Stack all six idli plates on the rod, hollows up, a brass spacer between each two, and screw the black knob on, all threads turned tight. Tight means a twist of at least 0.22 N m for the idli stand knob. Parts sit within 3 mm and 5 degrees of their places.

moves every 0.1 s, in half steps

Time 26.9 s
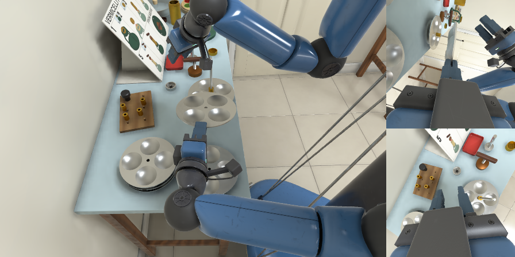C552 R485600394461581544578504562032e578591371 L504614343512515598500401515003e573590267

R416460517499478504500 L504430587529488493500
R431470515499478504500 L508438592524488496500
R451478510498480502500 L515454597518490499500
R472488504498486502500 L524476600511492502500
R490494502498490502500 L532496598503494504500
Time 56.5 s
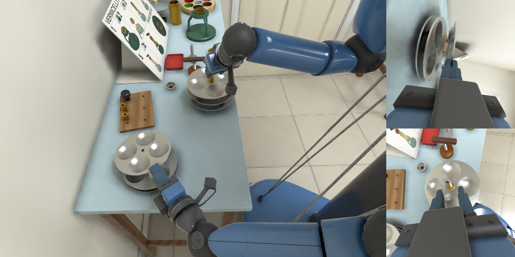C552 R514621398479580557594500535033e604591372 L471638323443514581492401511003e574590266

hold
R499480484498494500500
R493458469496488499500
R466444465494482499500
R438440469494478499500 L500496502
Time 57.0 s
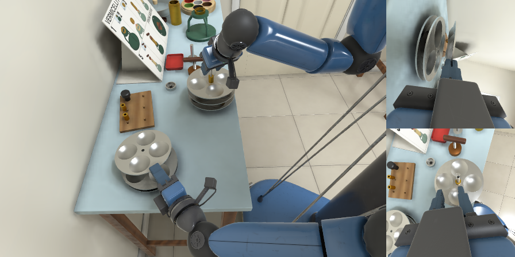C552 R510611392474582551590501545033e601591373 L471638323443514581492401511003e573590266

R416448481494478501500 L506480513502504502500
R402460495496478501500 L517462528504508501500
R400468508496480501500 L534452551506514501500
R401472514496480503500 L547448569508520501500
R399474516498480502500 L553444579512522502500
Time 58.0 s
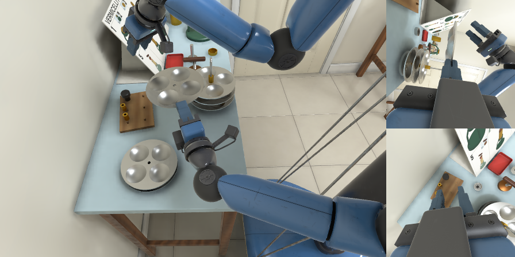C552 R457594397453581534564505577033e556586373 L492610357472497596495400495003e579591268

R478482512503484506500 L550440575509520503500
R493488505501490504500 L555452576505522503500
R500494502500496502500 L561468577501524506500
L564486575497524507500
R500500500 L556508560495520505500
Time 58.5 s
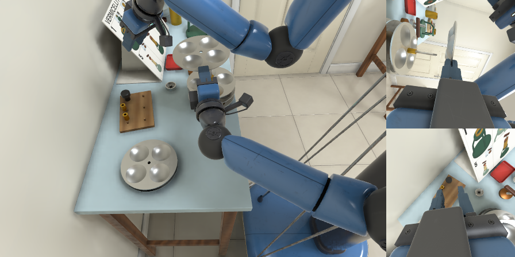C552 R456592398449580531559506581033e555585374 L508601379493495600498400495003e576590273

L541520544495516505500
L526526524497510505500
L512522510
L506512501500502500500
hold
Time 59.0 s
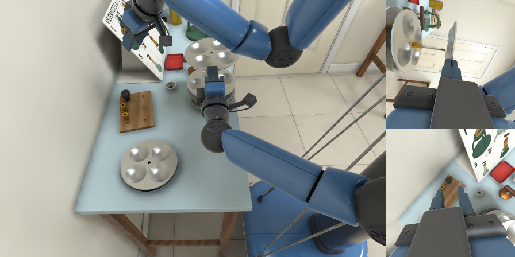C552 R456592398449580531559506581033e555585374 L513606384500498600500400498003e574590276

hold
hold
L498510500
L496520501502500500500
L496516501
L498510500
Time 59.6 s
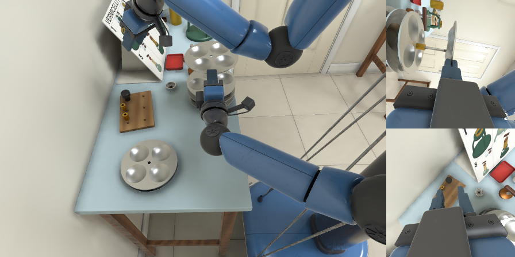C552 R456592398449580531559506581033e555585374 L512609384500497600500400497003e573589277

L500512500
L502514500
L502508500
L500502500
hold
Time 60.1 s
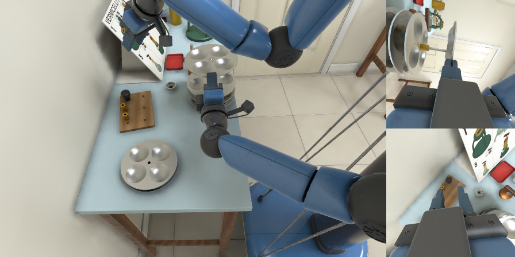C552 R456592398449580531559506581033e555585374 L512612384500497600500400497003e572589278

hold
R499524492499498494500 L500514500
R495554483500494488500 L502530500500500498500
R488580476502492486500 L500544500498500498500
R483596472502490486500 L500558500
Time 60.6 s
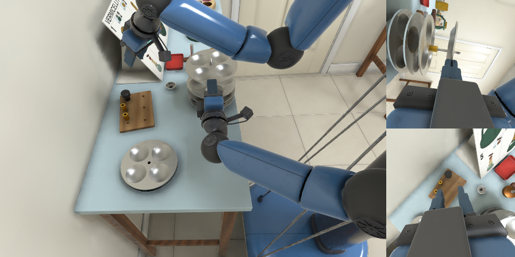C552 R454606394455584530555500583033e555585373 L512620384500498600500400498003e570588279

R479602467500486490500 L500546500498500500500
R474600464501484494500 L500536500
R469596460502482502500 L500522500
R467588459503482508500 L500510500500500500513
R470572462502482512500 L500504500
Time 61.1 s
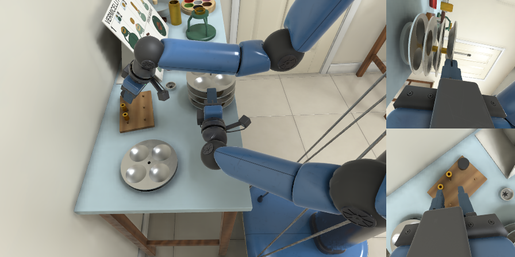C552 R447631385453584525543497590033e555585371 L512627384500499600499400499003e566587283

R472554466500484514500
R480536475500488510500
R487522482501492508500
R493508491 L501500494
R499502496498498502500 L501500484
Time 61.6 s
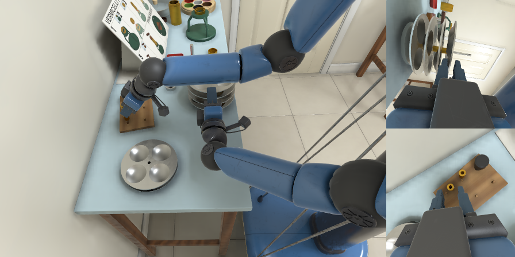C552 R442640378444580521534500594033e555585369 L512628383500499600499400499016e566587282

R500498500 L501496465
R500498500500500500500 L501492453
R500498500 L501496467
L500498490
hold
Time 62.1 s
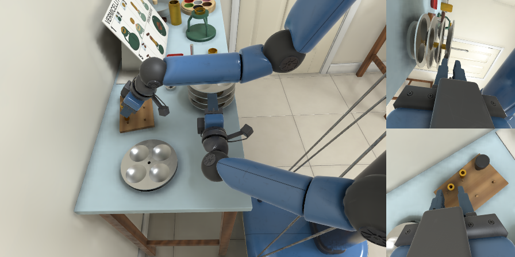C552 R442640378443580520534500594033e555585370 L513627376500499600499400499016e570589277

hold
hold
hold
R486518504
R473536508
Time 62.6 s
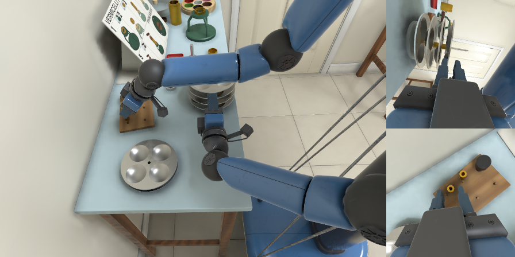C552 R440643379443580520534500594033e553584370 L513627376500499600499400499016e570589277

R473536510
R481526507
R492512503
hold
hold
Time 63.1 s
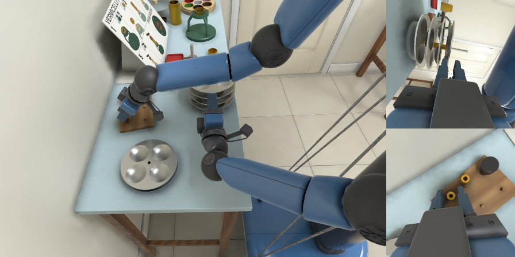C552 R436648380443580520534500594033e547581370 L512627376500499600499400499016e570589277

R500498500500500500467
hold
R498502500
hold
hold
hold
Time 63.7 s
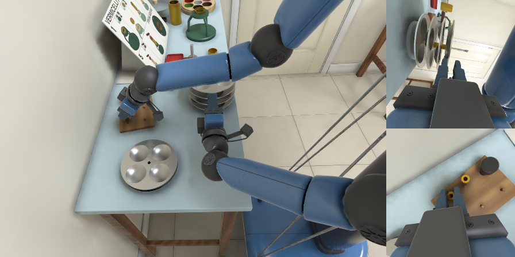C552 R436648380443580520534500594016e547581370 L513627376500499600499400499016e570589277

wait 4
R500498500
R500494500
R500478500
R500456500
R500456500
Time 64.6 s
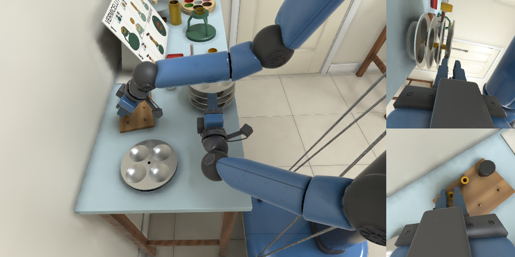C552 R436643380443580520534500594016e548582370 L512627376500499600499400499016e570589277

R500476500
hold
R500500500
hold
hold
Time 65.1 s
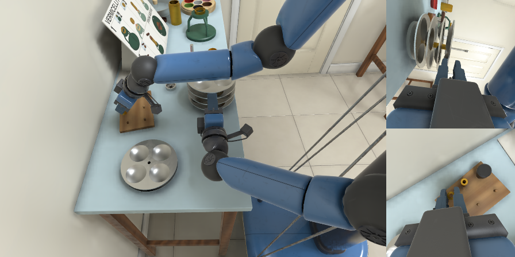C552 R436640380444580520534500594016e549582370 L512627376500499600499400499016e570589277

R520484511501508496500 L490494485492498499500
R542468522503516491500 L479490469481498497505
R562454531504524489500 L466492449473494494500
R577444539504530487500 L453494433468490493512
R583438540504532487500 L445498422467484493500
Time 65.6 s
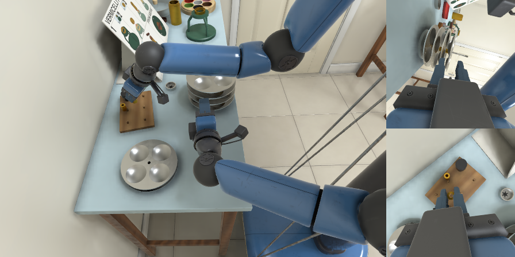C552 R449631387454583531549495587016e556585370 L505625365496518598495402518028e575590271

R585438539506534489500 L440504414469480495507
R587440537507536491500 L437512411473478494500
R590442534505534493500 L437518409475476494506
R592444530506534497500 L441524406479476497500
R593446528504536499500 L445530405484476499500
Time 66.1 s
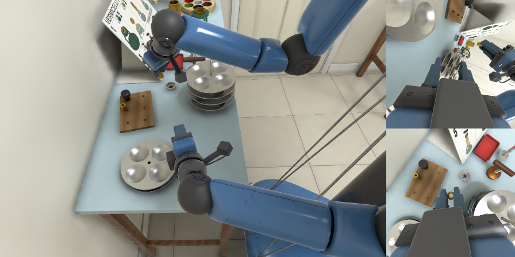C552 R473614397472584546573488567016e566589371 L488629339477543588483410540041e578591267

R597450525504534501500 L449534407486474500500
R598456521503532506500 L453538410488474502500
R602466516502530510500 L462538423492478503500
R601474514502528512500 L472532440494484503500
R587484511502522512500 L481524458496490503500
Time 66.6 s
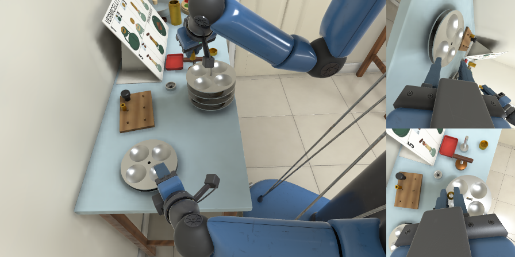C552 R500603403481582555590493543016e583592371 L477638316459550577475413543041e579591264

R568494506502516512500 L490516475498492502500
R547500505502510510500 L494508489
R531500501499506506500
R514500500
hold
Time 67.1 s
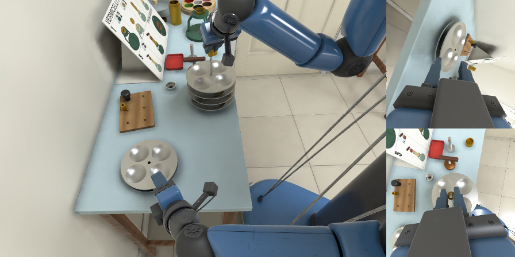C552 R512603404479580556594500534016e595592371 L476640313456550575475413543041e579591264

hold
R500500500
hold
hold
R502500500
R502502502
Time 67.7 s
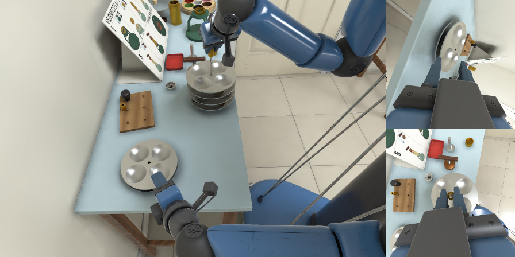C552 R512603404479580556594500535016e596592371 L476640313456550575475413543041e579591264

hold
R500500500
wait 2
R500504500
R500508500500500502500
R500510500
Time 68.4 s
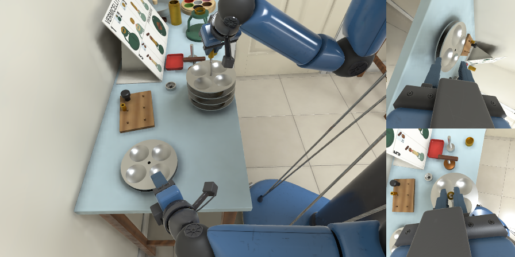C552 R512604404479580556594500535016e597592371 L475640313456550575475413543041e579591264

R500508500
R500510500
R500510500
R500506500
hold
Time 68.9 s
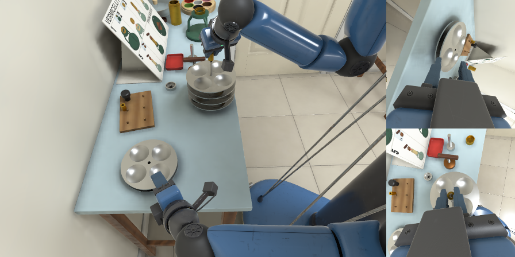C552 R512607404479580556594501534016e598592371 L476640313456550575475413543041e579591264

hold
hold
R500514500 L499516504
R500530500 L495532509
R500546500 L494526511
R500554500500498500500 L492514513
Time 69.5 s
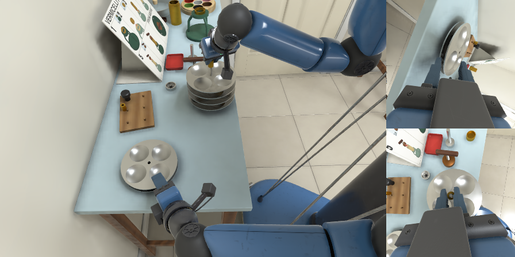C552 R512615404479580556594500535016e600591371 L474646315456550575475413543041e576591264

R500548500 L492506513
R500536500500500500500 L494502511
R500522500 L495500509
R500512500500500500517 L495498509502500502500
L497494507513500508500
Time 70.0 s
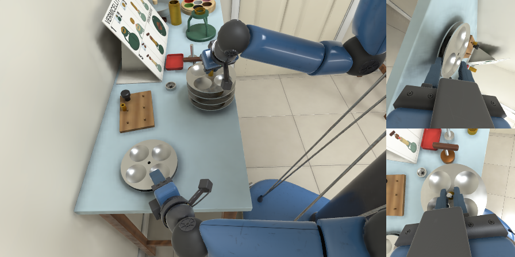C552 R512622404479580557594500535016e603591371 L473646318456548576476412541041e574590265

R500502500 L499490504525500514500
L498490502531500515500
R502498498 L498490502531500517500
R503492495 L497492507531500517500
R504484489 L495494507529500516460
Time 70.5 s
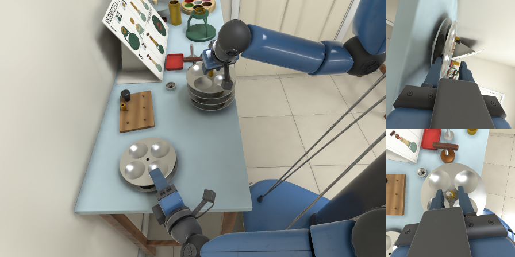C552 R512622404479580556594500535033e603591371 L472644319451520585489402517041e569589265

R508464474 L493496507518500511500
R512448464 L493498509
R510462474 L496498511496500499500
L498500511491500493500
L497498509491500493500
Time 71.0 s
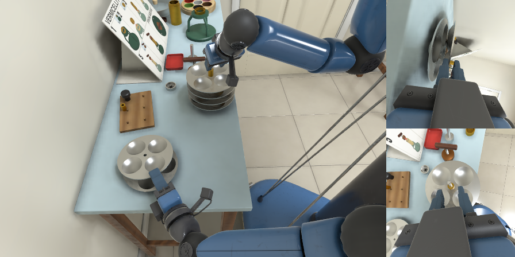C552 R515613398479580557594500535033e603591372 L471644322450516585492401514005e565588265

L497498505493500497500
L496500503
L498498502
L498488502
L500480502
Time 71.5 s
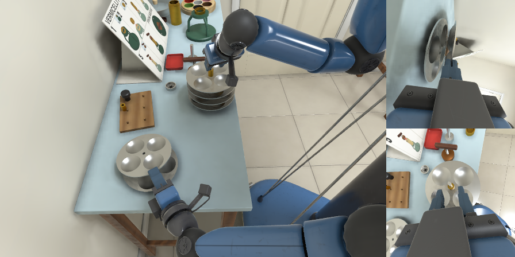C552 R514614398479580556594500535033e603591372 L470642323451518585491402516003e566589266

L502484500500500500500
L502492500
hold
hold
hold
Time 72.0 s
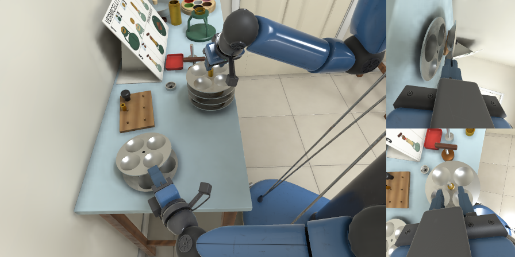C552 R514614398479580556594500535033e603591372 L470641323451519585490402516003e568589266

hold
R500498500
hold
R500498498
hold
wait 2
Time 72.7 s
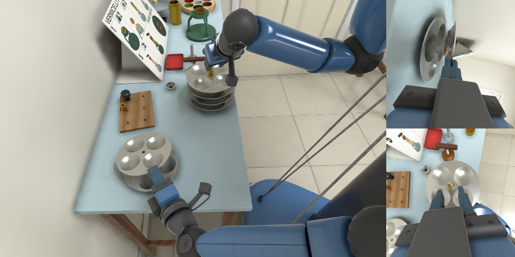C552 R514613398479580556594500535033e602591372 L470641323451519585490402516003e568589266

R496482485498492498500
R485466466497484496500
R453464461495476495500
R421468464493470493500
R401478475495472495500
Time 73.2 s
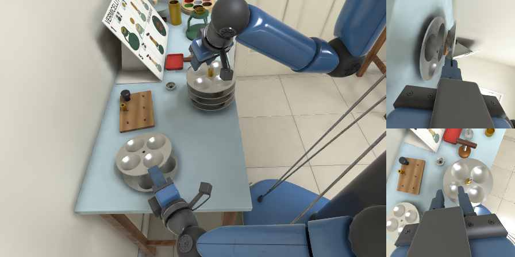C552 R501605389472583548585498553033e591592371 L470640323450519585490402516003e568589266

R393490487497476496500 L500498502
R390498495496478499500 L506480513504504499500
R391500501496480499500 L515458528506508499500
R393500505498480498500 L527446554510514498500
R393502505498480500500 L540444577514520498500
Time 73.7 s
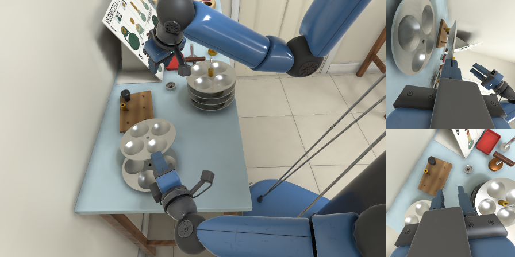C552 R471605388465585540572497569033e566589369 L474631332458515589490401512003e570590266

R392502509498480502500 L542440585517522495500
R392500511498478502500 L540438585519524495500
R392498511498476502500 L537436583520524497500
R397494512498474502500 L537434579518522499500
R421488512498476502500 L538432577516520501500
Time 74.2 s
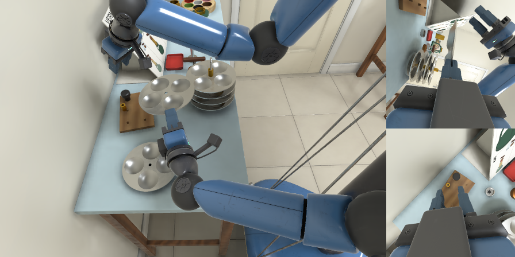C552 R441604390457585530555499584033e545580371 L484614355479500598488401497003e569589271

R447484510499478504500 L544432574512520502500
R475484508499484504500 L554440572509520505500
R495486505500490502500 L562448573506522509500
R500492502500494502500 L572466572500522512500
L577484565498522512500
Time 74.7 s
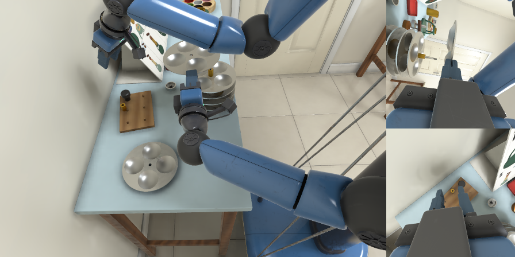C552 R436601392452584524545500589033e540577374 L501601376499496600495400496003e568588276

L569506550498518511500
L552520536497514509500
L531526519
L513522508498504502500
L506512501
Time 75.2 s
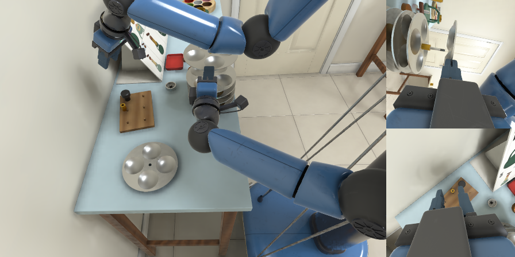C552 R436601392452584524545500589033e540577374 L511606384508498600500400498003e569588279

hold
hold
hold
L500510500502498500500
L500518500504498497500
L500516502
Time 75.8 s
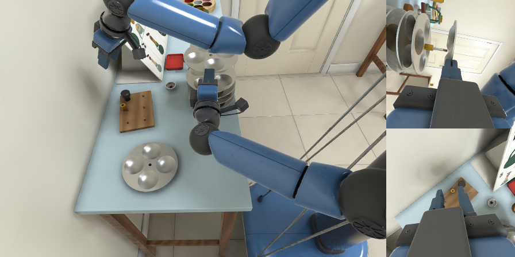C552 R436601392452584524545500589033e540577374 L511609384508497600499400497003e568588279

L500510502
L500512500
L500514500
L500510500
L500502500
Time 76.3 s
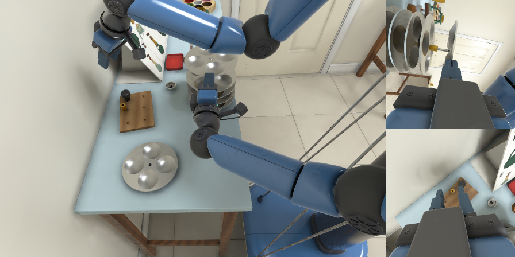C552 R436601392452584524545500589033e540577374 L511612384508497600499400497003e567587280

hold
hold
R496524499502494500500 L500528500498500500500
R492552499502486502500 L500552500
R494578499503480504500 L500544500498500500500
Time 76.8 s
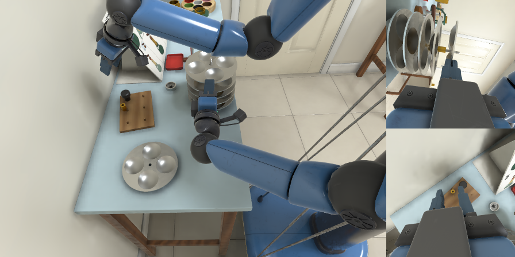C552 R435609391450584522539500592033e542578374 L511619384508498600499400498003e565586282

R496594499503476504500 L500520502498500500513
R502600498501476506500
R508596497501478508500
R512582496501482506500 L500498500
R512564498501488506500
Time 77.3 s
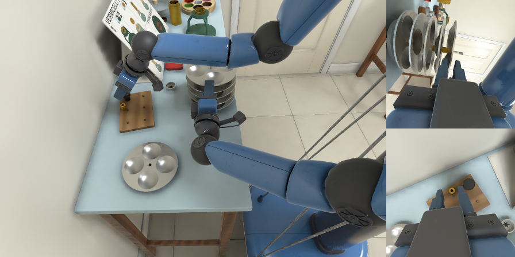C552 R436634391442581512520500598033e549582375 L511621384508499600499400499016e564586283

R510546498501492504500 L499500494
R508528499500494502500 L499500484
R506512499 L499496466
R504504499 L497494454
L497496468
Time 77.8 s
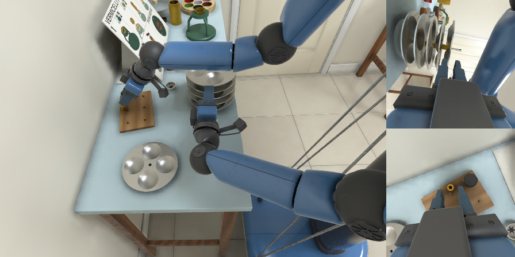C552 R438640391441580510516500599033e551583375 L510620376508499600499400499016e567588279

R500498500 L500498490
hold
hold
hold
hold
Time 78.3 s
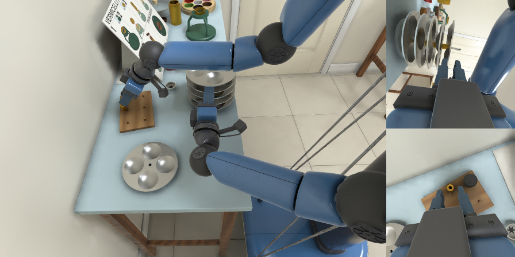C552 R438640391441580510517500599033e551583375 L510620376508498600499400499016e567588278

R486518500
R472538502
R474536502
R480526503500500500467
R490514504
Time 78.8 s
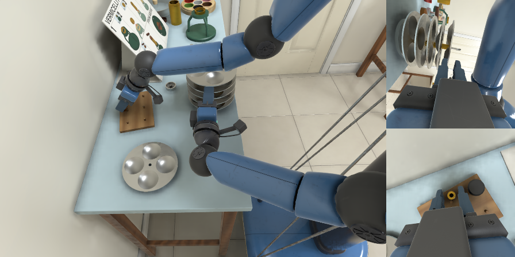C552 R432648391441580510517500599033e544579376 L510620376508498600499400498016e567588278

hold
R502500500
hold
hold
hold
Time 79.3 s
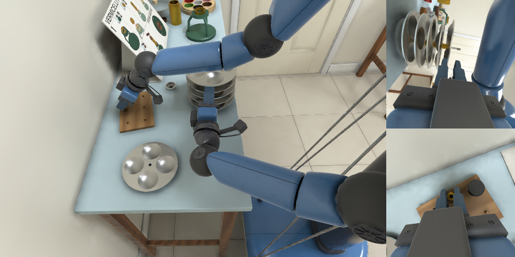C552 R432648391441580510517500599016e543579376 L511620376508498600499400498016e567588278

R500494500
R500486500
R500466500
R502452500
R502466500
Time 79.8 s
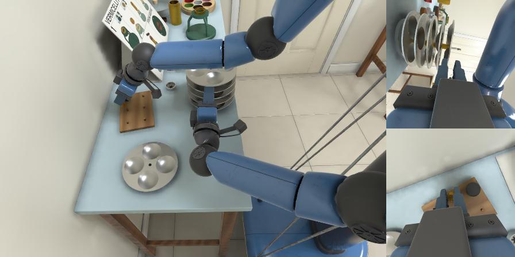C552 R432640391441580510517500599016e545580376 L510620376508498600499400498016e567588278

R500488500
hold
hold
hold
R514478500500506498500 L485490482492496501500
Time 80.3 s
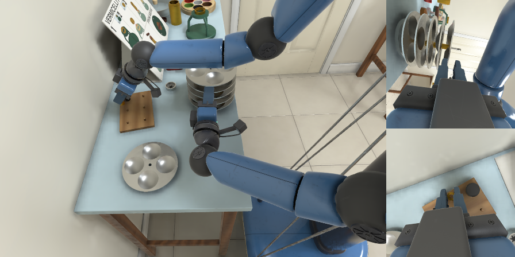C552 R432640391441580511517500599016e545580376 L510620376508499600499400499016e567588278

R533456501501510496500 L466480463486490500509
R553442504501516494500 L450478441479484497500
R568430508501524494500 L440482424473480496520
R577428510503528493500 L436496415473478496500
R579434514503530493500 L438512413473476496517
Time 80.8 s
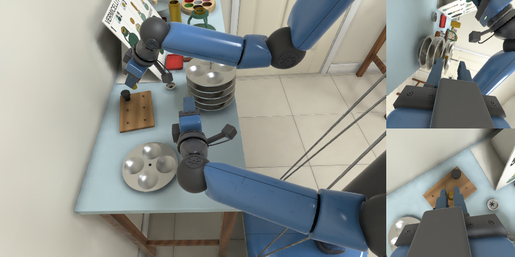C552 R449622394449583523536497593016e557586374 L495616356490522597494402521043e573590270

R583442515501532494500 L440526412473474496500
R586446517501534496500 L444538412475474496511
R590450518504534497500 L450546411479474495500
R592456518504536499500 L456554412479474495500
R594464516502536502500 L462562413479474497500
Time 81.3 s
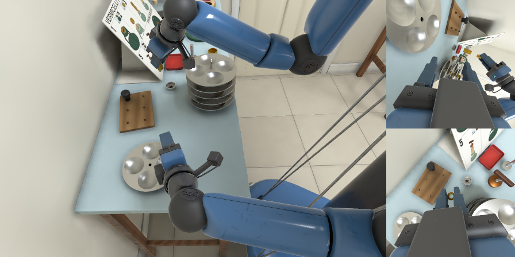C552 R474608399460583539564495576016e569590372 L481629331469543585482410539058e576591266

R594470516502536502500 L467564416481476497500
R591478514503536504500 L473556431485480496500
R591484514503536504500 L480546449489484498503
R593488512503536504500 L488534463492488499500
R589492510501536506500 L494522477494492499500
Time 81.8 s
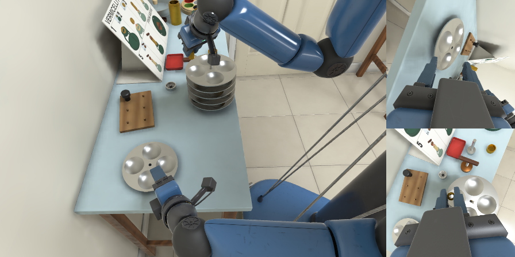C552 R499603403472581552586497551016e585592371 L475641315458553574473415545058e577591264

R576496508501530506500 L498512488
R560500507501524504500
R541502504500516502500
R527502502500510502500
R512502502
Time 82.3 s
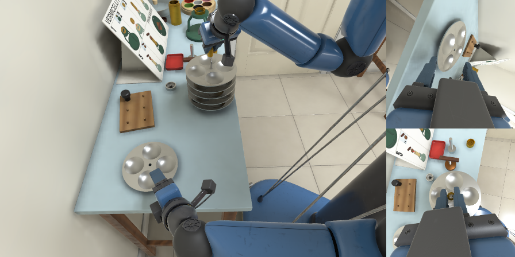C552 R512603404479580557594500535016e596592371 L475642314457553573472415546061e577591264

R504502499500502500500
hold
R500498500
hold
R500504502
R498510502
